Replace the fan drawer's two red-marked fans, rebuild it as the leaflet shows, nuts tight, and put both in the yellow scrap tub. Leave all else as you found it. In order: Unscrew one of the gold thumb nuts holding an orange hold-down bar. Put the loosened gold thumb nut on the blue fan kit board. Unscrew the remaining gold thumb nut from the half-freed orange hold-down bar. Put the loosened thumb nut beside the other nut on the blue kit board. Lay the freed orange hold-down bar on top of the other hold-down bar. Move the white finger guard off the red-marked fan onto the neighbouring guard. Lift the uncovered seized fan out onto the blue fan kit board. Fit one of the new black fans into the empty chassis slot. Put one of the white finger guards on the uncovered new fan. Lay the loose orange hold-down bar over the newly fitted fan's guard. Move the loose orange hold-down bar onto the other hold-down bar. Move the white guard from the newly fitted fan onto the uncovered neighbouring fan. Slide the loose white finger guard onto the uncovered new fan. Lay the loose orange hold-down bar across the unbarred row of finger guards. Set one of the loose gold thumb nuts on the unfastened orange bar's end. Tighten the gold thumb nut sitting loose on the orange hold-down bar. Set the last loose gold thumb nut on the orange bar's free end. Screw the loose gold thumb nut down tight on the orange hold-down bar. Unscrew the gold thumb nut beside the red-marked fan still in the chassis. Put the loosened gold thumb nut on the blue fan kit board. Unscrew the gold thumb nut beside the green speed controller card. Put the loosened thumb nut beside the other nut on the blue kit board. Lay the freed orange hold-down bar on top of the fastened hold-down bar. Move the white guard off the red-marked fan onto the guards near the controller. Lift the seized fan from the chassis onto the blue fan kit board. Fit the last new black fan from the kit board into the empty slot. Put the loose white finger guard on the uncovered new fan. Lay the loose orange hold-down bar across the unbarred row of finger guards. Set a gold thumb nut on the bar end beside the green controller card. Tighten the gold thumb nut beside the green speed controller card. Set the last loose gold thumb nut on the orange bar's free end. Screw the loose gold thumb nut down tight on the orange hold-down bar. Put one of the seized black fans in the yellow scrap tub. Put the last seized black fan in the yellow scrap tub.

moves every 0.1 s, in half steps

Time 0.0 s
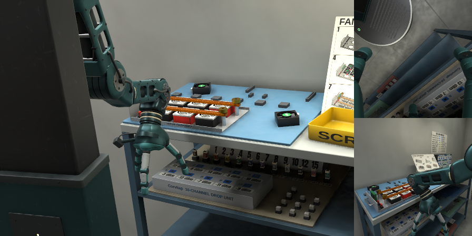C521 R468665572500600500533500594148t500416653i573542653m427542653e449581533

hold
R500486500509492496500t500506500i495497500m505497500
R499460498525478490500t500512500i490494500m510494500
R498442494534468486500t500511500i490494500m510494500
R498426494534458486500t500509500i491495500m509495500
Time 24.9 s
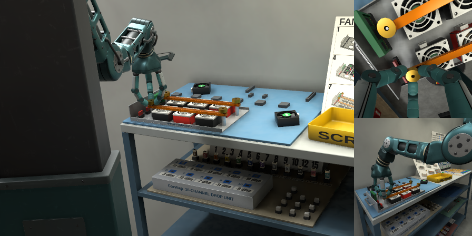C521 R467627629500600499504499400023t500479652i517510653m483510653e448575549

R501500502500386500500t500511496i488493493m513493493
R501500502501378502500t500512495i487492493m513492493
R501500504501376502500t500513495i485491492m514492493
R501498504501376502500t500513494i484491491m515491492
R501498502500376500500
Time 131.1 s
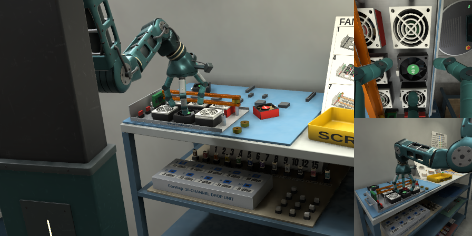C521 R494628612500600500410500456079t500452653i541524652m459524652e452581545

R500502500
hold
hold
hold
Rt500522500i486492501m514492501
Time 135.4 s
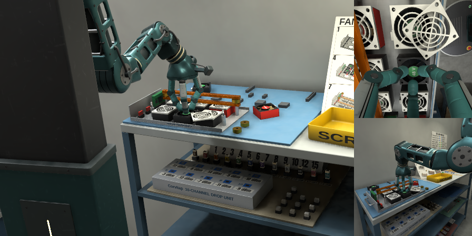C521 R494631612500600500410500456019t500482653i516509653m484509652e451581545

R516466491505500506500
R538470478511498519500
R558484464518496529500
R561492461519498530500
R548496471516498523500
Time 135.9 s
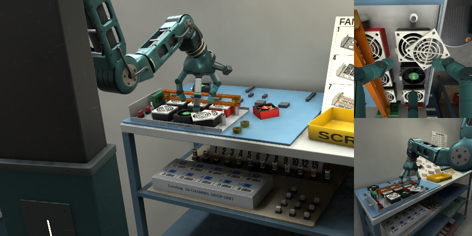C521 R504625606482598511412489454076t500453653i540523653m460523652e457581543

R527500486508498511500
hold
R498500501500500500500
hold
hold
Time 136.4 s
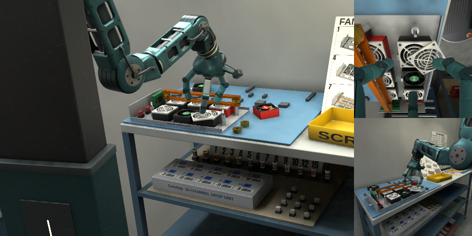C521 R507625604477596515413486453077t500453653i540523653m460523652e459581542

hold
hold
R499500498
hold
hold
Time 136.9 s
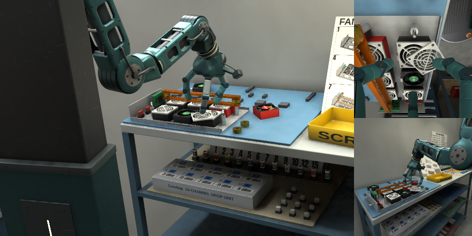C521 R507625604477596515413486453077t500453653i540523653m460523652e459581542

hold
hold
R500484500498508501500
R500472500495520504500
R499472498489538505500
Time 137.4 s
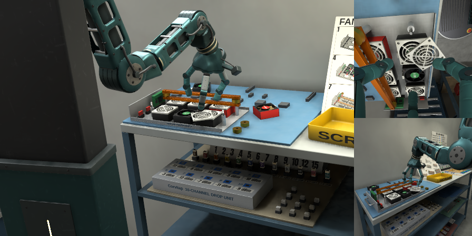C521 R507621604477596515409484462077t500453653i540523653m460523652e459581543

R498484497484554509500
R498492497481566511500
R498498497479570512500
R499500498480572510500
R497502500478574511500
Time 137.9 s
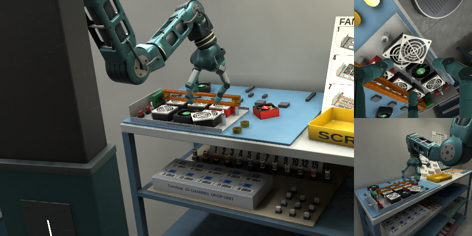C521 R506620603476596513407474525077t500453653i540523653m460523652e463578550

R496500498478574511500
R498498497483574507500
R496500495504574499500
R495500494525574490500
R493500490536572489500
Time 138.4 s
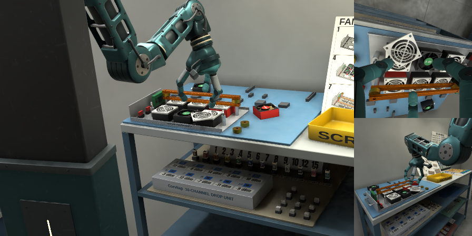C521 R506620602489595530443469576077t500453653i540523653m460523652e463578551

R493500490540572494500
R494502492538570502500
R496502495534568510500
R498502497532568517500
R498502497530566521500
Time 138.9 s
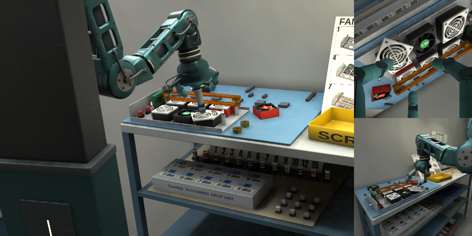C521 R505620601512581558498442581077t500453653i540523653m460523652e454582538

R496502495528564525500
R495500494525562529500
R496500495523562532500
R498502497521560536500
R498502497518560539500
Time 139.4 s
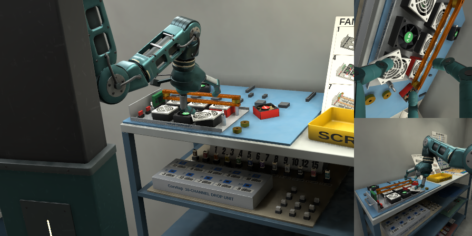C521 R504620600525573564556435552077t500453653i540523653m460523652e450583533

R498500497515560541500
R498500497512562543500
R498498497508562546500
R498498497502564550500
R499498498498566556500
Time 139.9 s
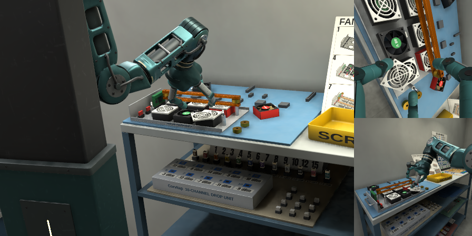C521 R504619599527580553594466503077t500453653i540523653m460523652e451583532

R500500500490568561500
R503498500482568564500
R503498500468572572500
R503500500454574577500
R503500500445576574500
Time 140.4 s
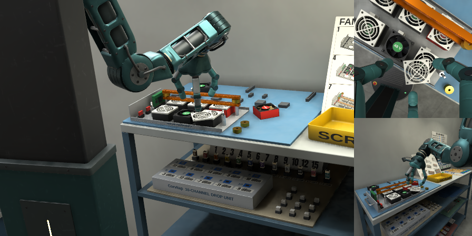C521 R503620599494598519581516443077t500453653i540523653m460523652e465580541

R503500500443576565500
R499498498456578542500
R496498495470576517500
R493500493475574503500
R494500495477574499500
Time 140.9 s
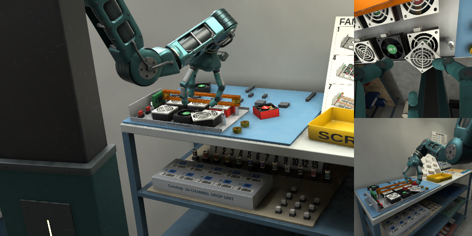C521 R502620597473596500521506402077t500453653i540523653m460523652e469578544

R495500496477574499500
R498502497477574499500
R499506498477568499500
R498512497482560498500
R498522497487540499500
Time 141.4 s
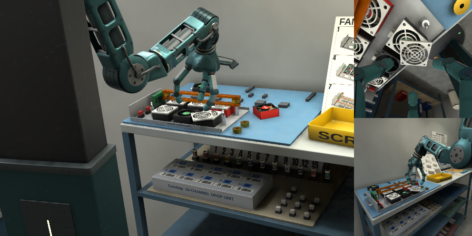C521 R502622597473596498462488408077t500453653i540523653m460523652e462580541

R499526498494518499500
R497520500
R498508501500500500500
hold
hold
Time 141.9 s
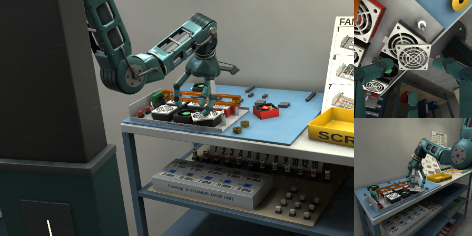C521 R502625597473596498458486410077t500453653i540523653m460523652e460581541

R499500498
hold
R500506500
R500514500
R500522500
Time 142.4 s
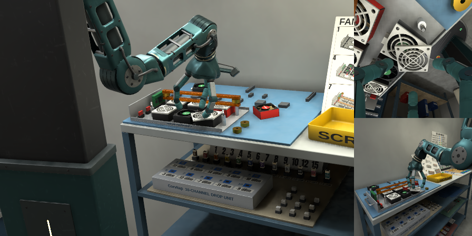C521 R502627596473596498458486410077t500453653i540523653m460523652e460581541

R500524500
R500518500
hold
R498508497
hold
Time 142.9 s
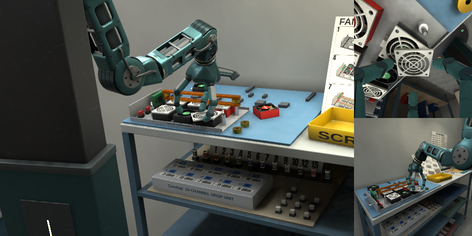C521 R502629597473596499458488410076t500454652i540523653m460523652e459581540

Rt500498500
Rt500504500i495497500
Rt500506501
Rt500505501i495497500
Rt500504501i495497500
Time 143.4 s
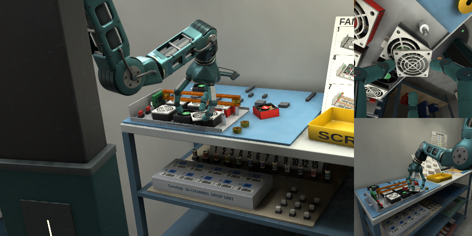C521 R502629597474596500458488410071t500457653i536521653m460523652e459581540

Rt500504501i495497500
Ri495497499
Rt500504500i494496499
Rt500503499i493496499
Rt500502498i494496498
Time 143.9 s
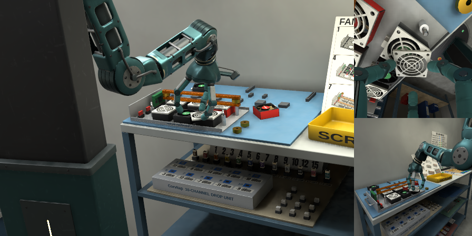C521 R502629597474596500458488410067t500458653i531518653m460523652e459581540

Rt500501498i494496498
Rt500501498i494497499
Ri496497500
Rt500504500i497498501
R499496498498496501500t500505501i498499501
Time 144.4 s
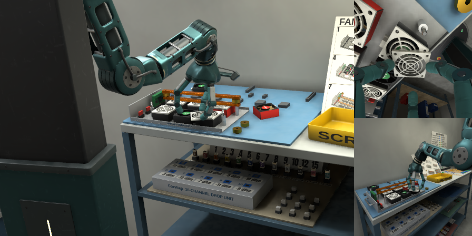C521 R502629597473596499458487410066t500456652i529517652m460523652e459581540

R498480501501490502500t500504502i499500501
R498474504508474501500t500504501
R497476507516452501500t500500501i501501500
R496488505520434500500t500498500
R495496506523426501500
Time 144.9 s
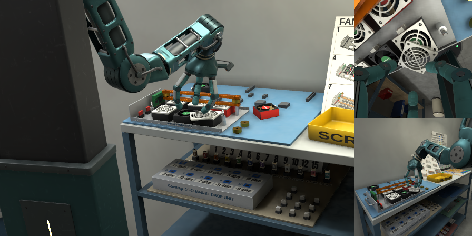C521 R501624598473596499496498400065t500459653i529517653m460523652e462580541

R496498508523424501500
R497500510523424501500
R495500511524424500500
R494500509524422500500
R493500507531422485500
